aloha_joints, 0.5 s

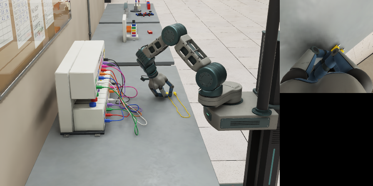R joints -45 83 42 96 41 50 107, 346 -220 4, -46 -18 -87, -88 -4 48, 0, tips 0 5 148, -23 0 93, 0 22 156, 16 0 122. Torso joints 576. Base. Camera 565 1698 789, -3 -93 -37, -100 4 -1
[-0.781, 1.450, 0.735, 1.681, 0.724, 0.874, 1.859, 0.00, 0.000, 0.005, 0.148, -0.023, 0.000, 0.093, 0.000, 0.022, 0.156, 0.016, 0.000, 0.122, 0.576, 0.000, 0.000, 0.000]

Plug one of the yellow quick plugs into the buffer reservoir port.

[-0.782, 1.451, 0.736, 1.682, 0.720, 0.872, 1.862, 0.00, 0.000, 0.009, 0.146, -0.024, 0.000, 0.098, 0.000, 0.006, 0.148, 0.023, 0.000, 0.108, 0.576, 0.000, 0.000, 0.000]
